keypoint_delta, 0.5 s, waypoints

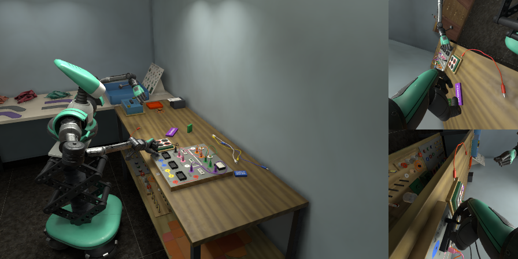R -212 821 1480, 75 63 20, -25 -1 97, 0, tips 19 36 106, 18 57 108, 7 45 63, -10 43 56, -22 42 51. L -375 666 1933, 41 91 9, -21 0 98, 13, tips 17 -27 107, 18 -67 108, 6 -44 74, -10 -40 66, -21 -39 60. Base. Camera 1667, 0 41 91, 100 0 0

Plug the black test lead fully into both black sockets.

R500512497498502503500502494t502517490i505483487m500500500r500501499l500500500 L501500500500500496498500505t500500501i500499500m500500501r500500500l500500500 B500500500
